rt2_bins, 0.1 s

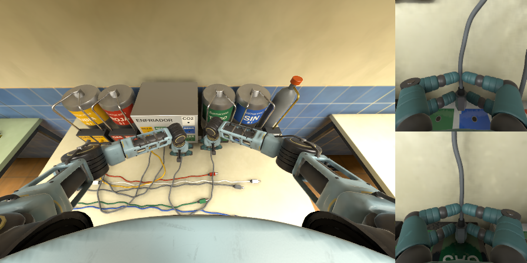R 474 -75 26, 4 0 -100, -4 100 0, 0, tips 19 -7 108, 19 9 108, -19 15 108, -19 -15 108. L 438 88 29, 4 0 -100, -2 100 0, 2, tips 19 8 109, 19 -10 109, -19 -15 108, -19 15 108. Base. Head 0 56. Camera 123 0 716, 56 0 -83, 0 -100 0

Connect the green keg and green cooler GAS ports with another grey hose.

0 128 128 128 128 128 128 255 128 128 128 128 128 128 128 128 128 128 128 128 128 128 128 128 128 128 255 128 128 128 128 128 128 128 128 128 128 128 128 128 128 128 128 128
